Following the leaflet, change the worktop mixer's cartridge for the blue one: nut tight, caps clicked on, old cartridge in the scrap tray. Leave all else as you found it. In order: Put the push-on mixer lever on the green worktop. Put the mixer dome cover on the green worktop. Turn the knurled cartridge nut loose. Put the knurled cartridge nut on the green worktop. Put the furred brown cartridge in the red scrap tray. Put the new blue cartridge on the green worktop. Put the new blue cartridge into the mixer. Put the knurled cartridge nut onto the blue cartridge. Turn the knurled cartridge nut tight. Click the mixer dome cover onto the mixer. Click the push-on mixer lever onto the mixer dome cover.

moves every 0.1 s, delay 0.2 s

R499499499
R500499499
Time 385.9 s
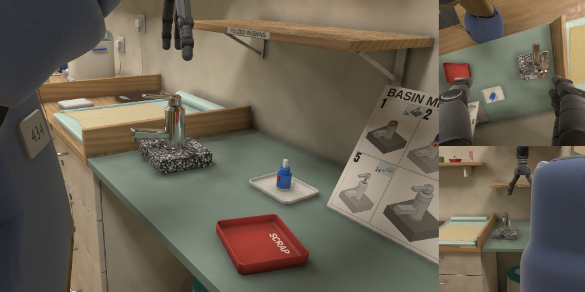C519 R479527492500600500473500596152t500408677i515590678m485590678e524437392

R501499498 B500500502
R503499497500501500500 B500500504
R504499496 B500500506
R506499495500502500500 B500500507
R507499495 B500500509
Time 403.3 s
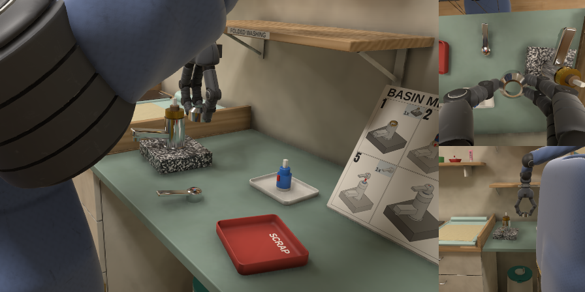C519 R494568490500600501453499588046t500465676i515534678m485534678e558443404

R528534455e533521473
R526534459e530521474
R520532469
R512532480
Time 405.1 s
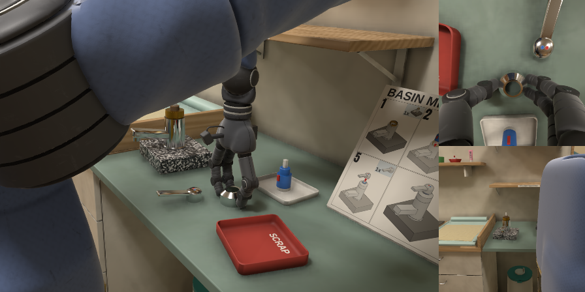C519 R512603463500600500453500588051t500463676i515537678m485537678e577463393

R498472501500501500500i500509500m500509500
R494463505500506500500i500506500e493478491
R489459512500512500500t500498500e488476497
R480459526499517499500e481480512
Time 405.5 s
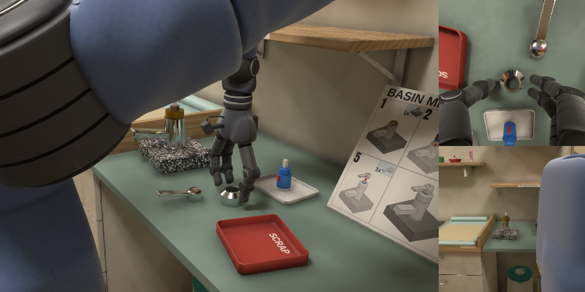C519 R511594463500600501456499590071t500452676i515546678m485546678e575457390

R473461539499520500500e475484524
R469462545499521500500e472486529
R468462545500521500500e470487529
R468462544500521500500e469488528
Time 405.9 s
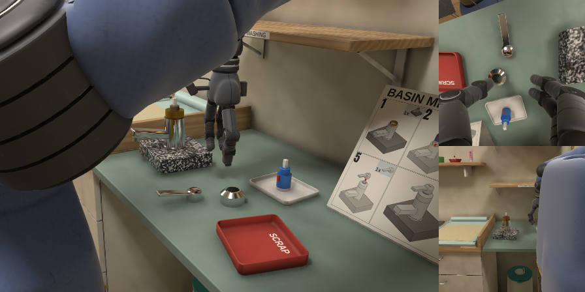C519 R502577478500600500483500599071t500452676i515546678m485546678e565449399

R468461544501522500500e468489528
R467464545501522499500e466491530
R466469547500522499500e463495533
R464479550500522500500e461502537
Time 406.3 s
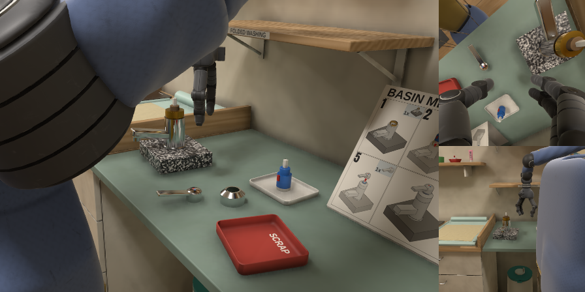C519 R489561498500600500515500599071t500452676i515546678m485546678e551443412

R464488550501521500500e460507538
R468496542501517500500e466510534
R476500531501513499500e476515528
R487501517501507500500
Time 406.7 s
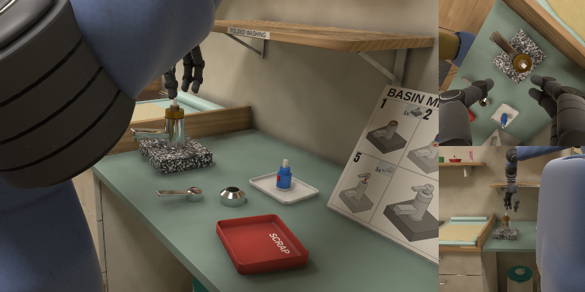C519 R475555518500600499544501590071t500452676i515546678m485546678e535444428

R496500505501502500500
hold
hold
hold
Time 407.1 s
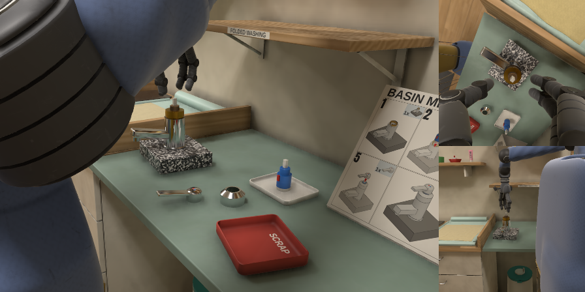C519 R472556523500600499550500587071t500452676i515546678m485546678e532447432

hold
R499513500t500508500i500492500m500492500e507516506
R499526500t500512500i500488500m500488500e512531512
R499532500t500512500i500488500m500488500e513536513
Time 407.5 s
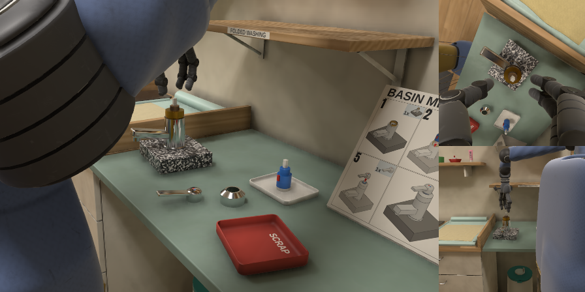C519 R472557523500600500550500587069t500454676i515545678m485545678e533449433

R499529500t500512500i500488500m500488500e511532511
R498523499t500503500i500498500m500498500e508526509
R498515498t500506499i500495499m500495499e506519506
R499508499t500508498i500495499m500495499
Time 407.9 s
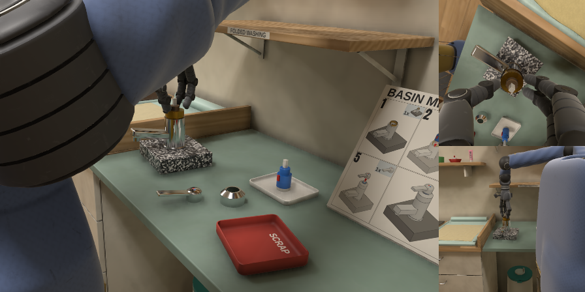C519 R472570523500600500550501587042t500467676i515532678m485532678e537462437

Rt500509498i500493499m500493499
Ri500493499m500493499
Rt500509498
Rt500510497i500493498m500493498
Rt500511497i500492498m500492498
hold
Rt500513497i500491498m500491498
R499501499500499500500
R499503499500493500500t500514496i500490498m500490498e496492499
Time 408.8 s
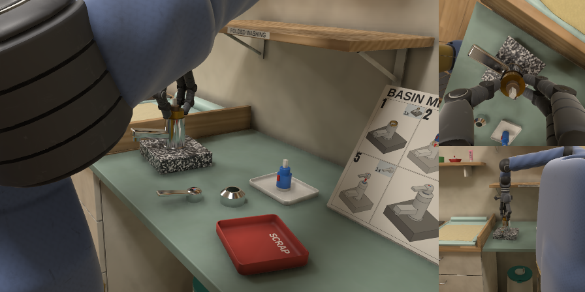C519 R472572523500600500550500587041t500467676i515531678m485531677e538464438

R500504500500484500500e490482497
R499504500500476500500t500515496i500489498m500489498e490483497
R500504500500469500500t500516495i500488497m500488497e493488498
R500504500500463500500e493489498
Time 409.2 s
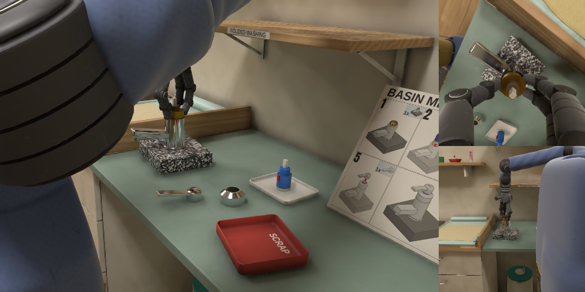C519 R472572523500600500535500594040t500468676i515531678m485531677e535458437

R500504500500459500500t500518495i500487497m500487497e496495499
R500503500500454500500e495495500
R500503500500450500500t500519495i500486497m500486497
R500502501500448500500
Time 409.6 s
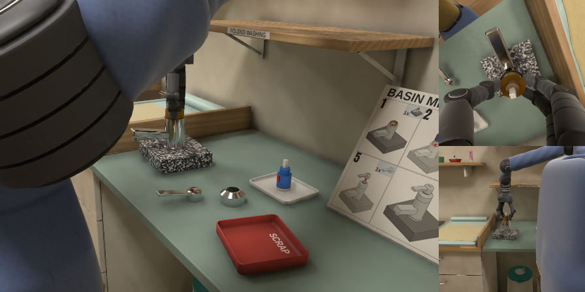C519 R473572523500600500481500598040t500468676i515530677m485531677e533453436

R500501501500448500500t500521494i500485496m500485497e486482497
R500500501500448500500
R499499501501447500500t500522493i500484496m500484496e484480496
R499499501501447500500
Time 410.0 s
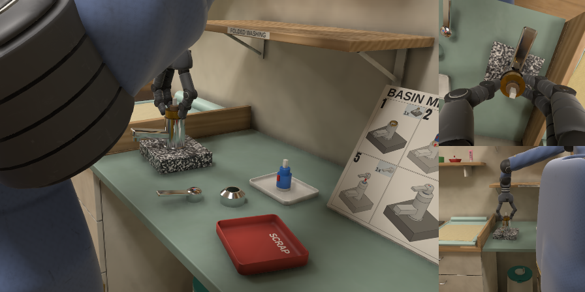C519 R473572523500600500419500558040t500468676i515530678m485531677e527445434

R499499501501448500500t500523492i500482495m500483495e481481496
R499499501500448500500
R498499501500446500500t500525491i500481494m500481494
R498499501500445500500e477482497
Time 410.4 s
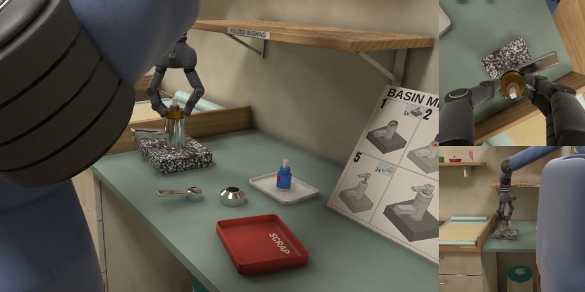C519 R473572523500600500401500485039t500468676i515530678m485531677e519437432

R498498501501445500500
R497498501501446500500e475482496
R497498501500446500500
R497498500500449500500
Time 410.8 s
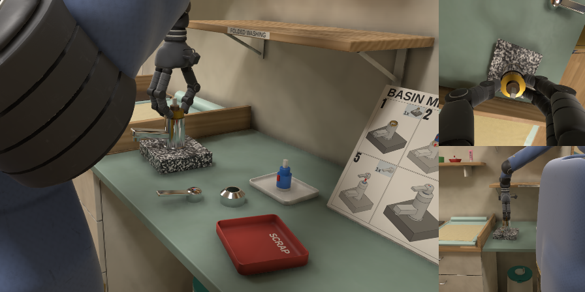C519 R473572524500600500443500418039t500468676i515531678m485531677e509429430

R497498500500454501500
R498498500500457501500e487494499
R498498500501458500500e497500501
R497498500501459500500
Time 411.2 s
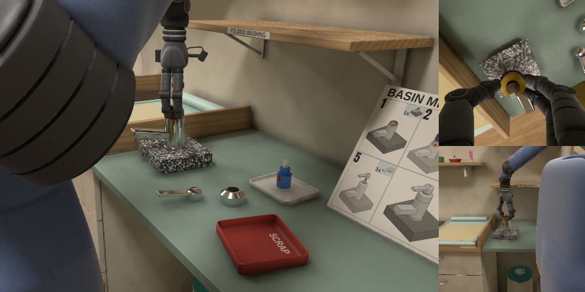C519 R473572524500600499512499401039t500469676i515531678m485531677e501424430

R498498499500459500500e500501501
R498498499500459500500e501502501
R498498499500459500500e504503501
R498498499500458500500e503503502
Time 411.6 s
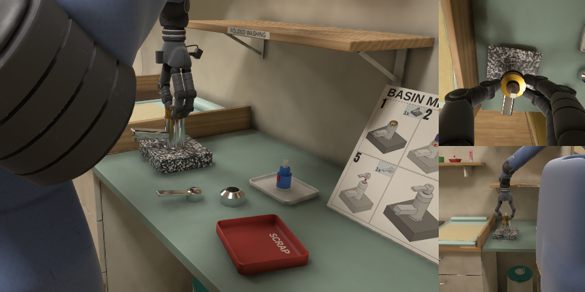C519 R472572524500600500567500426039t500469676i515531678m485531677e500423429

R498498499500458501500e502502501
R498498499500459501500e504502501
R499498499500459500500e502502501
R499498499500459500500e504503502
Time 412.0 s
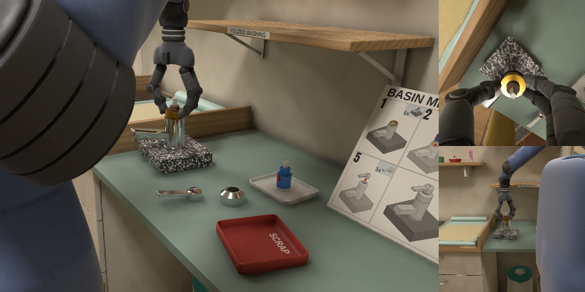C519 R472572524500600500598500479039t500469676i515531678m485531677e500423429

R499498499500459500500
R499498499500458501500e500501501
R499498499500458500500e502502501
R500498499500459500500e505503501
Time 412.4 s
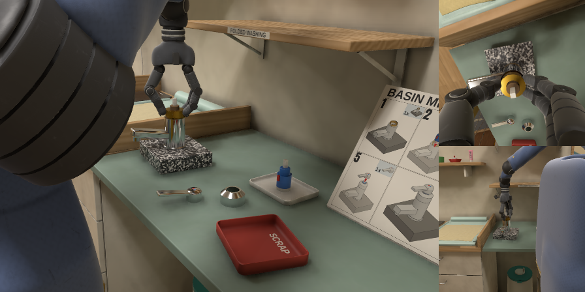C519 R472572523500600500592500539039t500469676i515531678m485531677e499423429

R500498499500459500500e503502501
R500498500500466501500e506504502
R499498500500482501500
hold
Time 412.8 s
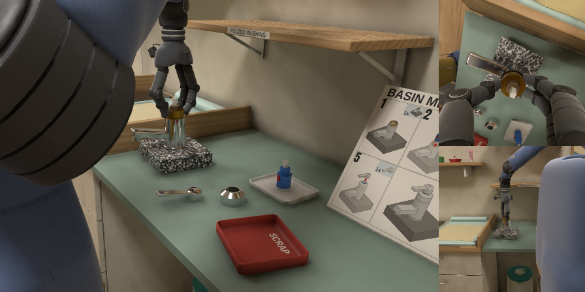C519 R472572523500600500553500585039t500468676i515530678m485531677e501423429

hold
Rt500520494i500484496m500485496
Rt500508498i500494499m500494499
Rt500499500i500501500m500501500
Rt500498500i500502500m500502500
Rt500498500i500503500m500503500
Rt500497500i500504500m500504500
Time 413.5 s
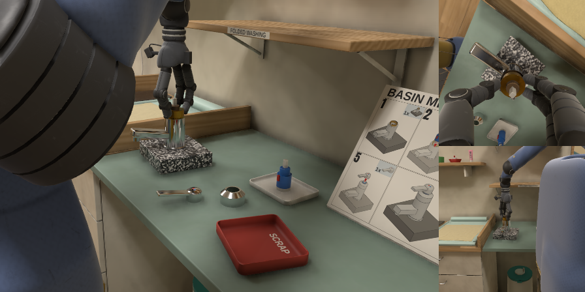C519 R472572523500600500545500589044t500465676i515532678m485533678e501423429

hold
Rm500502500
R499500499500502499500t500499500i500502500m500501500
R499500499500520499500t500499500m500501500
R499499500500541500500t500498500
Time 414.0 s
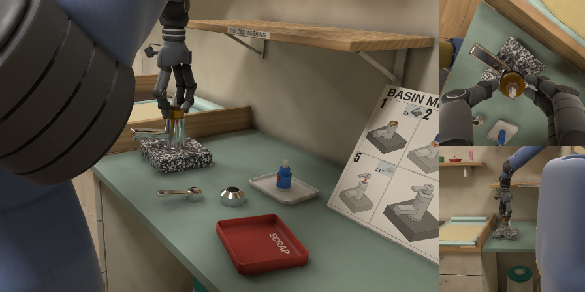C519 R472572523500600500545500589050t500463676i515536678m485536678e501423429

R500499500500551500500i500501500
R500500500500553500500
R498499500500553500500
R498499500500553499500
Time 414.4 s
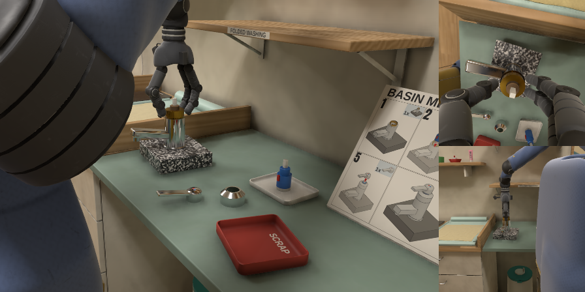C519 R472572523500600500587500549053t500461676i515537678m485537678e511430430

R499499500500553499500
R499500500499553499500
R499500500499553500500
R499500500500552500500
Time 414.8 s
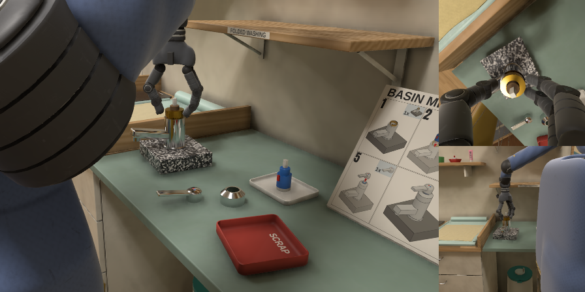C519 R472572524500600500596500472053t500461676i515537678m485537678e521438433

R500499500500552499500
R499499500500553499500e512520507
R499499500500552499500
R500500499499551500500
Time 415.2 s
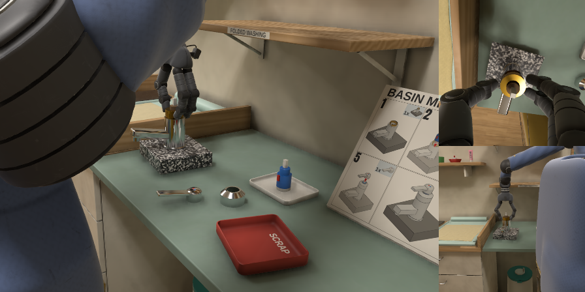C519 R473572524500600500548500412053t500461676i515537678m485537678e528447435

R500500499499551500500
R500499500500550499500e509519505
R499499500500550499500
R498499499500550500500
